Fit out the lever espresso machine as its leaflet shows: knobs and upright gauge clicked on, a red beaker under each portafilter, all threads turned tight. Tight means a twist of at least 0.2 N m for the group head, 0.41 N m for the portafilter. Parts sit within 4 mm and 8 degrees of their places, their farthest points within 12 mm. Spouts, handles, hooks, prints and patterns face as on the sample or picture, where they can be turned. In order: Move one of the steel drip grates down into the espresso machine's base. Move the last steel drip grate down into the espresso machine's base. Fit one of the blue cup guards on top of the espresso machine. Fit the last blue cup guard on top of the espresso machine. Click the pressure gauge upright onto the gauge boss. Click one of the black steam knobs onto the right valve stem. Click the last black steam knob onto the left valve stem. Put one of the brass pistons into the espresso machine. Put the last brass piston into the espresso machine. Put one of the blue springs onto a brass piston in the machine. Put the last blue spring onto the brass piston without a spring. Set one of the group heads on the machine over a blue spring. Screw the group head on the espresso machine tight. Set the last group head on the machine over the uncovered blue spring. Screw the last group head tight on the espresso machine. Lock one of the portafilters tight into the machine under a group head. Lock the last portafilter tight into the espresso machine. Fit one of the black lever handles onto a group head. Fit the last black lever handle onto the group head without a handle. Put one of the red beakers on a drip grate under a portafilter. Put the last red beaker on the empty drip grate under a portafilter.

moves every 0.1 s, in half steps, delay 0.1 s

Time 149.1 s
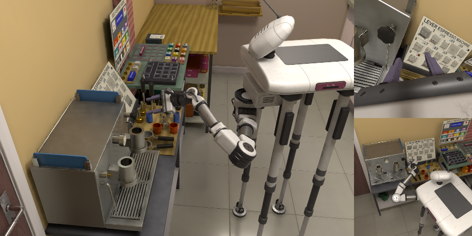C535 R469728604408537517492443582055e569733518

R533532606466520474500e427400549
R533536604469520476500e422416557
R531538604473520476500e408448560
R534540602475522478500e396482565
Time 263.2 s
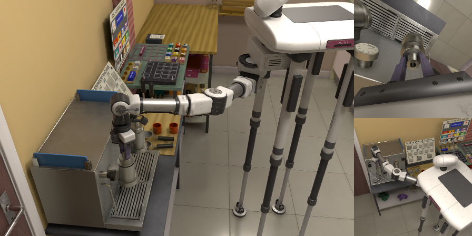C535 R452723507499600499563500422039e538679533

R500498500502378500500
R500500500500378500500
R500500500500378500500
R500500500500378500500
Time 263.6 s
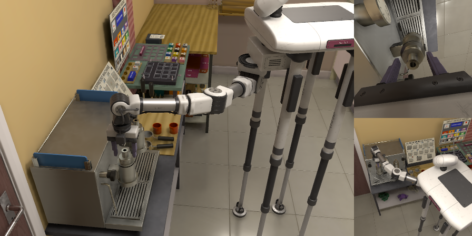C535 R452723507499600499600501500063e538678533

R500500500500376500500
R500500502500378502500
R500500500500378502500
R500500500502378500500
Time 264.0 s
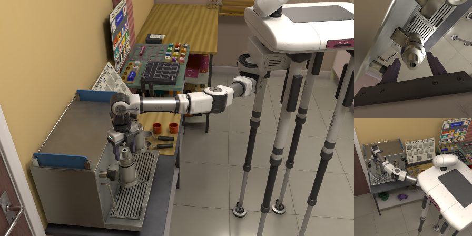C535 R452723507498600499563502578063e539677533

R500500500502378500500
R500500500500378500500
R500500500500378500500
R500506500502378500500
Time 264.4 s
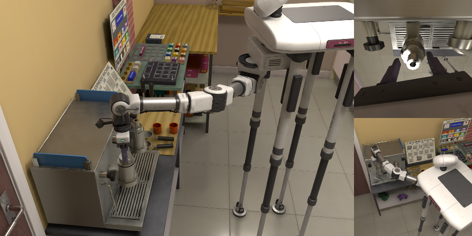C535 R452723507499600499478501598063e539676533

R500510500502378500500
R500512500500376500500
R500512500500376500500
R500512500500378500500
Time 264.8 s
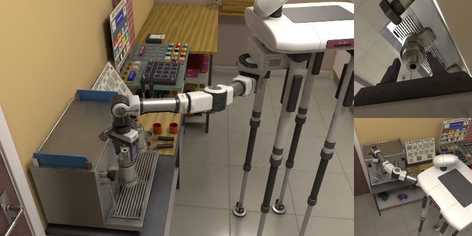C535 R452725507499600500410499543063e539676533

R500512500500378500500
R500512500500378500500
R500512500500386500460
R500508500500428500460
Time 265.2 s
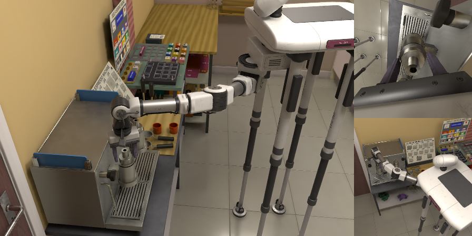C535 R452728507499600499410499457063e539676533

R500504500500472500460
hold
R500500500500500500460
R500500500500502500490
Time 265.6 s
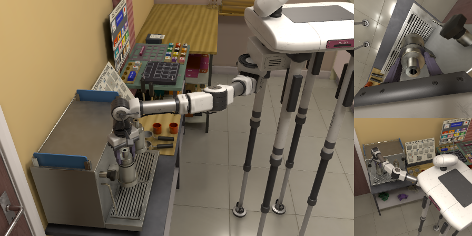C535 R452729507499600499421499438052e539676533

R500500500500510500490
R500500500500550500490
R500500500500594500500
R500500500500616500500
